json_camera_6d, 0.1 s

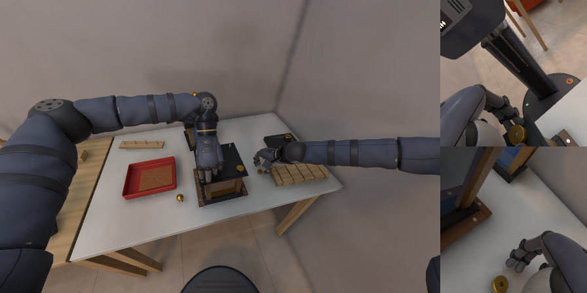R 189 97 682, 0 71 71, -45 -63 63, 37, tips 15 21 124, 24 73 126, 6 73 125, -10 40 66, -22 39 60. L -47 93 490, 0 71 71, -11 -70 70, 20, tips 14 -28 124, 24 -64 125, 7 -63 125, -10 -41 60, -21 -40 54. Base. Head 0 45. Camera 590, 0 -71 -71
{"right": {"position": [0.189, 0.097, 0.682], "rotation": [-0.892, 0.321, -0.319, -0.453, -0.629, 0.632], "gripper": 0.037, "thumb": [0.015, 0.021, 0.124], "index": [0.024, 0.073, 0.126], "middle": [0.006, 0.073, 0.125], "ring": [-0.010, 0.040, 0.066], "little": [-0.022, 0.039, 0.060]}, "left": {"position": [-0.047, 0.093, 0.490], "rotation": [-0.994, 0.081, -0.079, -0.113, -0.702, 0.703], "gripper": 0.020, "thumb": [0.014, -0.028, 0.124], "index": [0.024, -0.064, 0.125], "middle": [0.007, -0.063, 0.125], "ring": [-0.010, -0.041, 0.060], "little": [-0.021, -0.040, 0.054]}, "base": [0.000, 0.000, 0.000], "head": [0.001, 0.782]}

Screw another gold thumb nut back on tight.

{"right": {"position": [0.189, 0.097, 0.682], "rotation": [-0.892, 0.321, -0.320, -0.453, -0.629, 0.632], "gripper": 0.037, "thumb": [0.015, 0.021, 0.124], "index": [0.024, 0.073, 0.126], "middle": [0.006, 0.073, 0.125], "ring": [-0.010, 0.040, 0.065], "little": [-0.022, 0.039, 0.060]}, "left": {"position": [-0.048, 0.093, 0.490], "rotation": [-0.939, -0.246, 0.238, 0.343, -0.664, 0.665], "gripper": 0.004, "thumb": [0.014, -0.034, 0.123], "index": [0.023, -0.061, 0.125], "middle": [0.007, -0.061, 0.125], "ring": [-0.010, -0.041, 0.061], "little": [-0.021, -0.040, 0.055]}, "base": [0.000, 0.000, 0.000], "head": [0.002, 0.783]}
